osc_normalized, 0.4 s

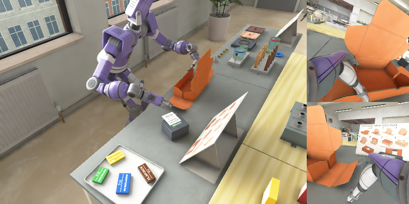R 490 -305 60, 22 56 -80, 98 -11 19, 96, tips 15 -9 124, 24 102 125, 6 102 126, -10 40 66. L 552 128 79, -1 -79 -61, -100 2 0, 96, tips 15 16 120, 23 -95 127, 6 -107 125, -10 -40 66. Base. Camera 969 -1257 925, -39 68 -62, 88 48 -3

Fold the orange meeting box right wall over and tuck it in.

[0.000, 0.000, 0.000, 0.000, 0.000, 0.000, -0.99, 0.000, 0.000, 0.000, 0.000, 0.000, 0.000, 0.000, 0.000, 0.000, 0.000, 0.000, 0.000, 0.000, 0.000, 0.000, 0.000, 0.000, 0.000, -1.00, 0.000, 0.000, 0.000, 0.000, -0.007, -0.001, 0.000, 0.000, 0.000, 0.000, 0.000, 0.000, 0.000, 0.000, 0.000]
